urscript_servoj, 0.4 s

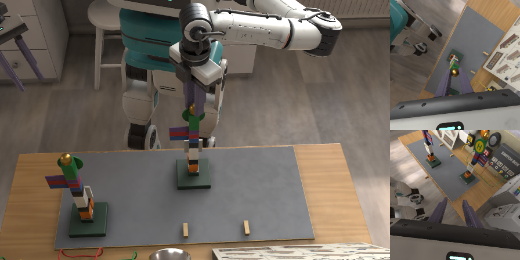R joints 90 89 -79 122 112 -68 -29, 406 -279 292, 28 50 -82, 87 -50 0, 48. L joints 102 43 -79 107 104 -105 -149, 416 180 327, 0 0 -100, 58 81 0, 24. Torso joints 387. Base. Camera 1122 341 1148, -61 -14 -78, -23 97 1
servoj([1.5727, 1.5562, -1.3837, 2.1223, 1.9581, -1.1932, -0.5081]) # right
rq_move(159) # right
servoj([1.7753, 0.7449, -1.3875, 1.8652, 1.8156, -1.8359, -2.5944]) # left
rq_move(207) # left
set_torso([0.387])
set_base([0.000, 0.000, 0.0000])

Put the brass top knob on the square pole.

servoj([1.7682, 0.7447, -1.3808, 1.8658, 1.8106, -1.8385, -2.6584]) # left
rq_move(177) # left
